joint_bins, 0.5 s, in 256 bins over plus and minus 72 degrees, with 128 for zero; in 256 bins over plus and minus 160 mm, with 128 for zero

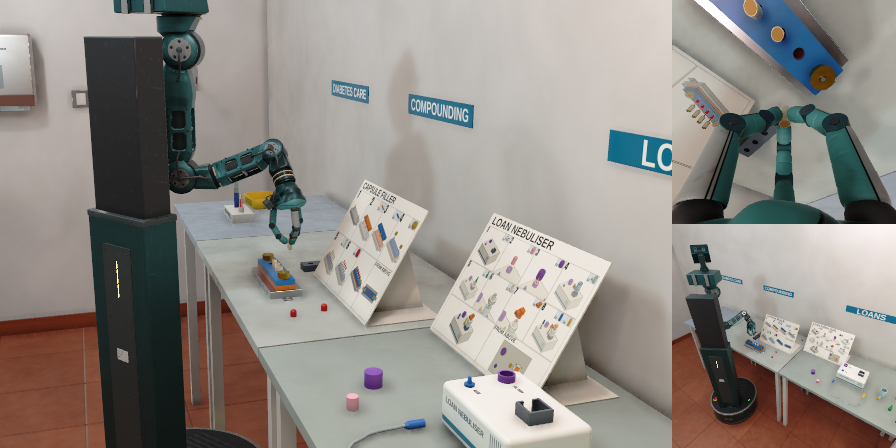R joints 51 -9 120 -33 -88 -123, 213 -256 105, 5 -1 -100, 40 92 1, 9, tips 0 -11 152, 11 6 152, -12 7 151. Torso joints 830. Base. Camera -1369 -1661 655, 76 60 -23, 62 -79 0

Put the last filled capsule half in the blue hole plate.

164 111 136 164 162 77 0 128 128 128 128 128 128 128 128 128 128 128 128 128
